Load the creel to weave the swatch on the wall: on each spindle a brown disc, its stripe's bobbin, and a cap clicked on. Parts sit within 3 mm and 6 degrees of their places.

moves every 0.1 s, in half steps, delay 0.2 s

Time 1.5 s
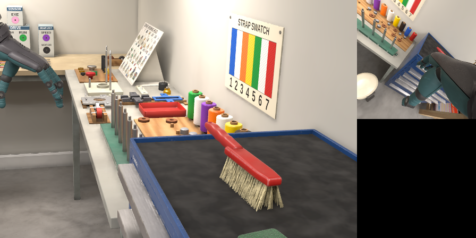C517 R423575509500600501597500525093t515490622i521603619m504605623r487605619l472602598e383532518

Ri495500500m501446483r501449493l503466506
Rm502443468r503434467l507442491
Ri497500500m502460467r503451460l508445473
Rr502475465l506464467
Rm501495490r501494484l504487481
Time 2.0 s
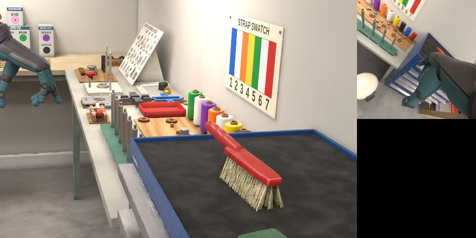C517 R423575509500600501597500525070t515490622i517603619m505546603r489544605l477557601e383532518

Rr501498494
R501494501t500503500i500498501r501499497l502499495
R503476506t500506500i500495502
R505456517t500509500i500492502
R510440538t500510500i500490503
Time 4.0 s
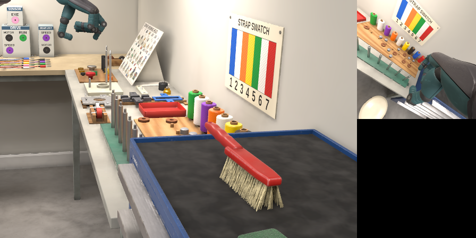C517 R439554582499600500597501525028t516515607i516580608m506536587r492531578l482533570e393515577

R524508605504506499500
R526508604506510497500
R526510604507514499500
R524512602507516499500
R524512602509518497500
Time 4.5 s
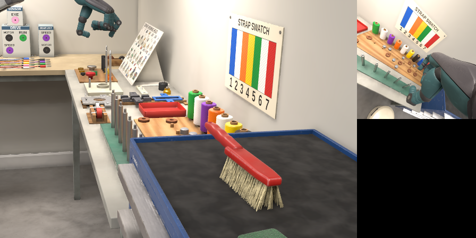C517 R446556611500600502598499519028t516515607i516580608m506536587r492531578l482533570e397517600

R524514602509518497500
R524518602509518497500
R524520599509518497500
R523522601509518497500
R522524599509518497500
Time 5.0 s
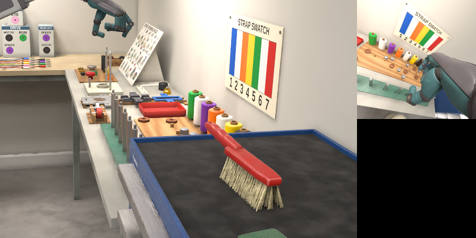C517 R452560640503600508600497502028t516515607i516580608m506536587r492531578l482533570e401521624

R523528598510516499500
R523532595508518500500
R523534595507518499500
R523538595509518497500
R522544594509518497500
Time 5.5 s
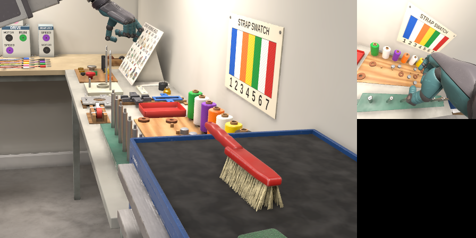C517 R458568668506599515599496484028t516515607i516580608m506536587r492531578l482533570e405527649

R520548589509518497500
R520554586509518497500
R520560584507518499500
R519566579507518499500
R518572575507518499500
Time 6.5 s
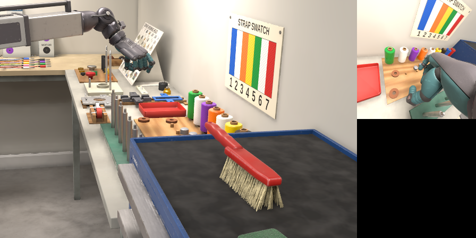C517 R468602714517595524587497450028t516515607i516580608m506536587r492531579l482533570e415555694

R507598527507518499500
R504598521507514499500
R504594513504510499500
R503576506503506500500
R500554500
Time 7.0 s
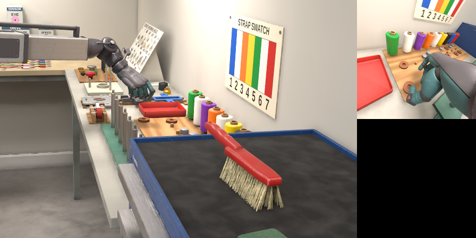C517 R470630723522594527578500437028t516515607i516580608m506536587r492531579l482533570e417579706

R499534499
R501518499
R501508499
R501504499
hold
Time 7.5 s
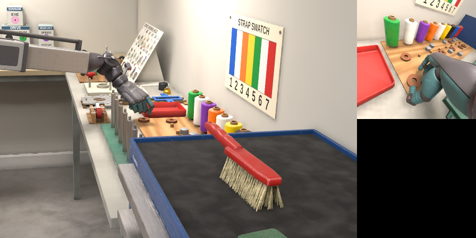C517 R470641723523593528577500436028t516515607i516580608m506536587r492531579l482533570e417591708

hold
R501500499500502500500
hold
R503508497
R504520496
R506528497
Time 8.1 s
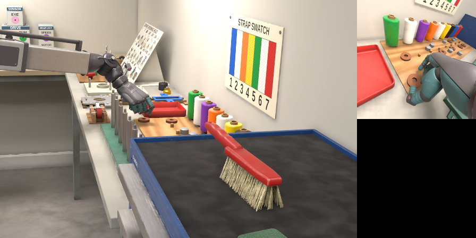C517 R470642723523593527576500435028t516515607i516580608m506536587r492531579l482533570e417592708

R504528499
R501522499
R501516499
R501508499
hold
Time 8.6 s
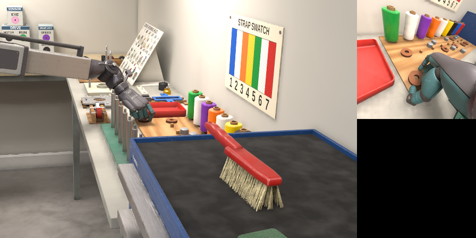C517 R471648723523593527576500435028t516515607i516580608m506536587r492531579l482533570e418597708

hold
R501506499t500503499i500498498
Rt501505498i501496498
R501506499t500505498
Rt500505498i501496499
Rt500504499i500495500
Rt500501500i500499500
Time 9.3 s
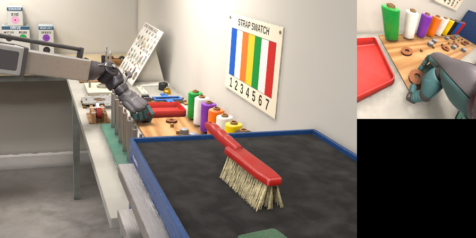C517 R471649723523593527576500435022t517519606i517577606m506536587r492531579l482533570e418598708

R501494499t500503500i500496499m500500498r500500498l500500499
R501484499t500505499i501494498m500498496r500499496l501499496
R501470499t500507498i501493497m500498496
R500456497i501493498m500498496r500499496l502499496
R494436491500504500500m500498496r500499496l502500496
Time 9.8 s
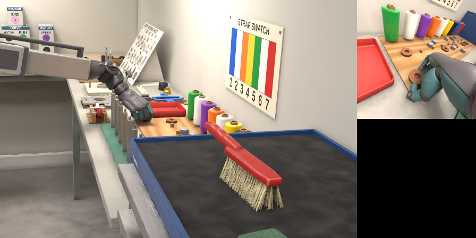C517 R471648723523593527576500435019t517521605i517576605m506536585r492531577l482532569e418597708

R487418481500506500500t500504499i500496499m500498496r500499496l501500496
R478412469500508500500t500503499i500497499m500499496r500499496l501499496
R468412456500510500500t501504499i501496499m500499496r500499496l500500497
R458420443500510500500i501495499m500499496r500499496l500500497
R453430434500510500500t501505499i501494499m500499496r500499496l500500497
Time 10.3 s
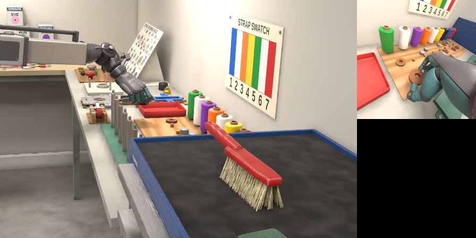C517 R468629719524593526573500432017t516522605i517576605m506532579r492530572l483531562e415581705

R448440427500510500500t501506499i501493498m500500497r500499496
R447448426500510500500t500507499m500500497r500500496l501500498
R448456427499508501500i501493498m500500497
R454464433499508501500r500500497
R467484449t501507498m500501498r500500497
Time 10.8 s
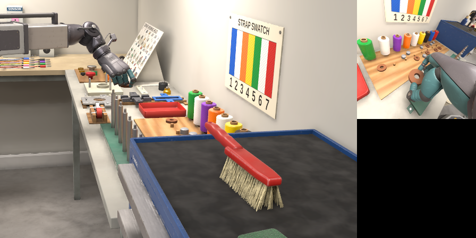C517 R455611701527593524567500426017t517522605i517575605m507532574r492528566l483531558e401565690

R481502469
R490512484t501506498m500501498
R497516494t500504499i500496499m501500500r499501499
R501512499t500503499i500497499m500500502r499501500l500500503
Rm500500504r499501501l500500504
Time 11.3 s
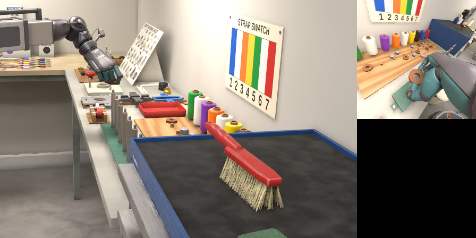C517 R446607690528593523564500423017t517522605i517575605m507533571r492528564l483531557e393562681

Rm500501504r500501502l500500504
Rm500501504l501500504
hold
hold
hold
R503502497
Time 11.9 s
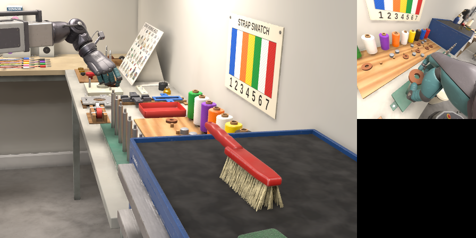C517 R446609690528593523564500423018t517522605i517576605m507533576r492530568l483531561e393563681

R506502497
hold
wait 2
R500510500
R499520501
R501526501
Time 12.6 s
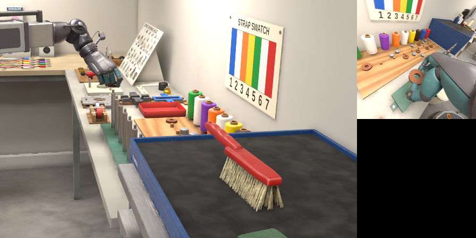C517 R446609690527593523564500423018t517522605i517576605m507534576r492530568l483531561e393563681

R503528500
R501532499501500499500
R500538497
R503552497503500497500
R503566497504500496500
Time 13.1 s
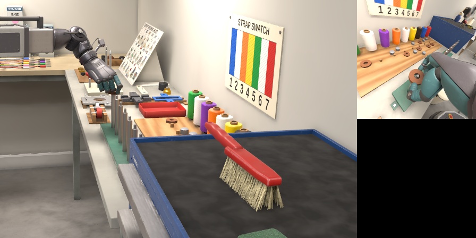C517 R446616690528593523564500423018t517522605i517576605m507534576r492530568l483531561e393570681

R501578499t501504499i501496499r499500499
R501584499
R501574499
R500562497i501495499m500500499r500500498
R500544497t500505499i500494498m500499498r500500497l501500499
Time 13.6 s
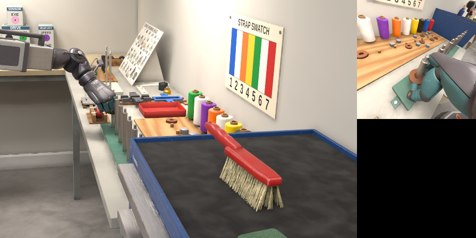C517 R446635690530592525564500423018t517522605i517576605m507534576r492530569l483531561e392586680

R501526499t500504500i500495499
R501512499i500496499r500500497
Rt501503499r500500499l501500501
Rm500500501l500500502
Rr499500500
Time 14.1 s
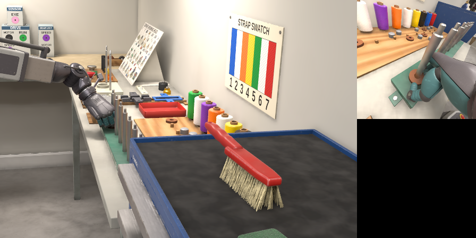C517 R446646690530592525564500423017t517522605i517575605m507533574r492529567l483531559e392595681

Ri500497499
Rt500501500i500499500r500500499l501500500
R501498499t499499500i500501500m500500499r501500499l501500499
Rt499499501
Rt500499501
Rt500499501i500501500
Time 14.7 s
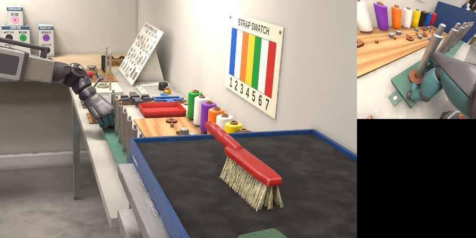C517 R446646690530592525564500423018t517521605i516576605m507533575r492529568l483531560e392595681

R503496497t500497501i500503501
R503480497t499494502i499505503m500501504r499500503l500500502
R501460499t499495501i499503502m500502508r499501505l500499505
R501434499m500503509r499501505l499501508
R501412499m499502508r499502505
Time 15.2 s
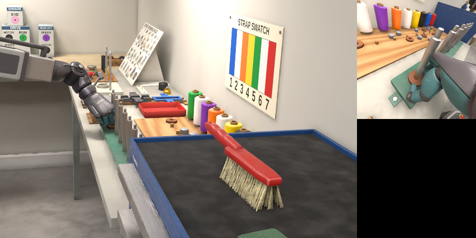C517 R446644690530592525564500423023t517518607i516580606m507533575r493529568l483531560e392593680

R501400499m499502505r500501503l500501504
R503396500r500501503l501501503
R507394501500494500500m500501502r500500502
R514398506499488501500r500500502l500501502
R528424514499484501500l500501502
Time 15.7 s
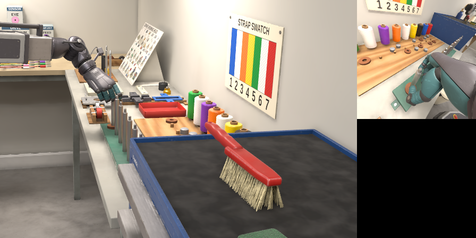C517 R446620690530592525564500423029t516515607i516581608m506536586r492531575l482531567e392573680

R545458523499480501500r500500501l500501502
R562498535497476500500
R573530543497472500500
R579550546497468503500
R580558545496468501500
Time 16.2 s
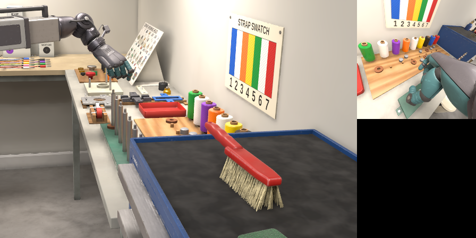C517 R455604696524593527576499435029t516515607i516581608m506536587r492531578l482532570e400560681

R580562547497466500500
R579562546499466501500
R579564546499466501500
R580562547497468500500
R579564546497468500500
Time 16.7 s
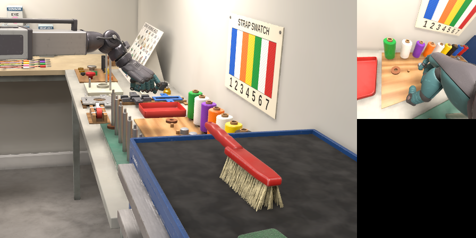C517 R476619709513595530592499462029t516515607i516581608m506536587r492531578l482532570e422572687

R570564543499470501500
R556560532499478501500
R538552519499488501500
R517536509500494500500
R506522503
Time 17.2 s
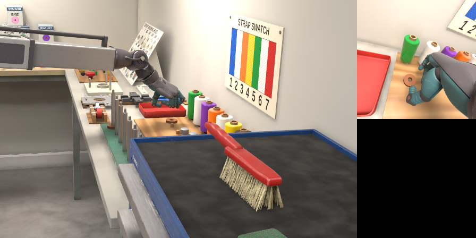C517 R495636721503596529599500488029t516515607i516581608m506536587r492531578l482532570e444586693

R501512499
hold
hold
hold
R499514499
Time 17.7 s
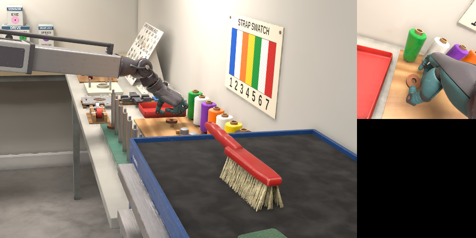C517 R497642722502596529600500491029t516515607i516581608m506536587r492531578l482532570e447591694

R499526499
R500528497
R501526499
R501522499
R500514497
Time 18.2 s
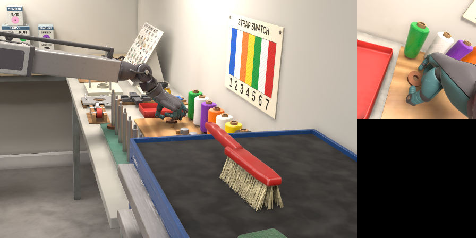C517 R497647722503596529600500491029t516515607i516581608m506536587r492531578l482532570e447595694

R500508497t499500500
hold
Ri500499500
hold
R501508499t499502499i501498498
R501510499t500505498i501495498
Ri501495498
Rt499505498i500496499
Rt499505498i500495500
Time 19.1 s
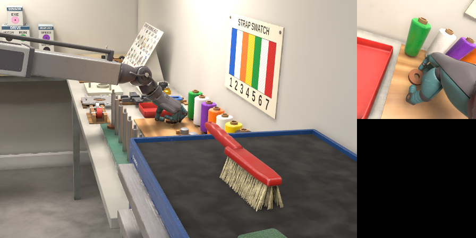C517 R497649722502596529600500491025t517517606i516579606m506536587r492531578l482532570e447597694

Ri500495500
R501504499i500498500
R500496500t500502500i500498500m500500499r500500499
R499488499t501504500i501495499m500498496r500499496l501499498
R499474496t501505499i501494498l501499496
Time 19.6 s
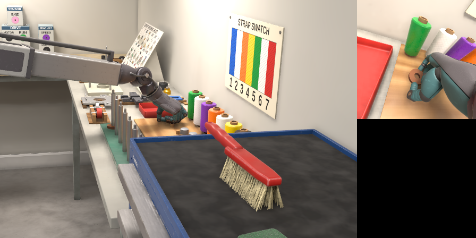C517 R497650722503596529600500491018t517522604i517575605m506536587r492531578l482532570e447598694

R494462491500504500500t500503500i500497499m500498496r500499496l502499496
R482452476500512500500t500502499i500498499m500498496r500499496l502499496
R466444460500520500500m500498496r500499496l501500496
R452440446500526500500t500503499m501499496r500499496
R445440436500532500500i500496499m501499496r500499496l500500498
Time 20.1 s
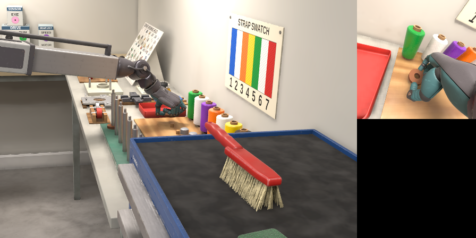C517 R495642720504596529599500487017t517523605i517575605m506534582r492530574l483531566e444591693

R443442433500536500500t501504499m500499496r500499496l501500497
R440446430499536501500t501505499i501495498m500499496r500499496l501500497
R441450429499536501500t501506499i501494498m500499496r500499496l501500497
R441452429500536503500m500500497r500500496l500500498
R440452430500536500500m500500497r500500496l500500498
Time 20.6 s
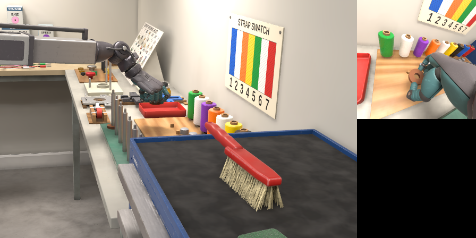C517 R480626703513596527591500458015t517523604i517574605m507532576r492529569l483531560e426577685

R438452429499536501500t500507498i501493498
R438454429499534501500m500501498r499500497
R438458429499534501500
R444462434499532501500
R451472442499526501500
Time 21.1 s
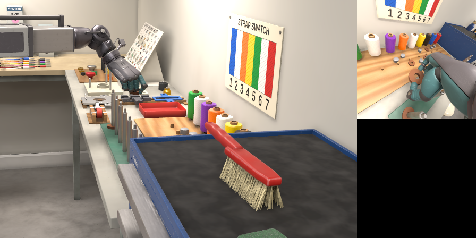C517 R463613684521595522572500430015t517523605i517574605m507532571r492528565l483531557e410565676

R465486456499516501500
R480502472
R492512486t501506498i501494499m500500499
R499514496t500504499i500497500
R501510499t500503499m500500502r500501500l501500503
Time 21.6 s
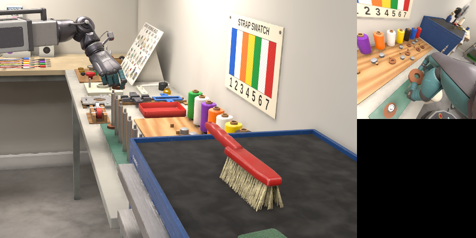C517 R452607670524596517557500418015t517523605i517574605m507533571r492528564l483531557e400561669

Rm500500504r500501502l501500504
R501502499m500500505l501500504
Rr500501502l501500504
hold
hold
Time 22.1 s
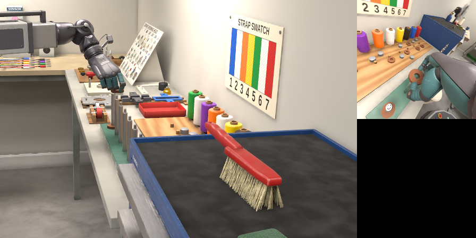C517 R451609670524596517557500418016t517523605i517575605m507533574r492529567l483531559e400562668

R501510499
R500520497
R500524497m500501501
R501526499
R503528500501500499500
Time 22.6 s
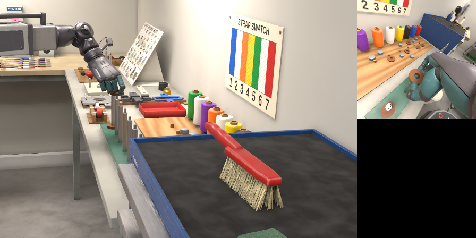C517 R451612670524596516557500418016t517523605i517575605m507533575r492530569l483531561e400564668

R501530499503500497500
R500536497506500492500
R500540497510500487500
R499550499509500489500
R500558497
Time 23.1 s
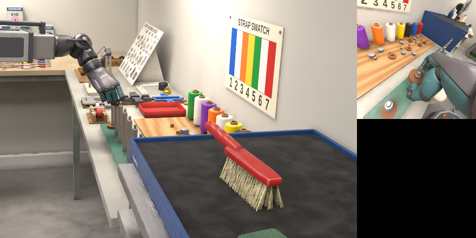C517 R451621670528594520557500418016t517523605i517575605m507534576r492530569l483531561e398572667

R501568499
R501576499i501495498m500499499r499500498l501500500
R501568499t501505499m500499498r499500497l501500499
R501552499i501494498m500499496r500499496l501500498
R501536499t501506498i501494498l501500498
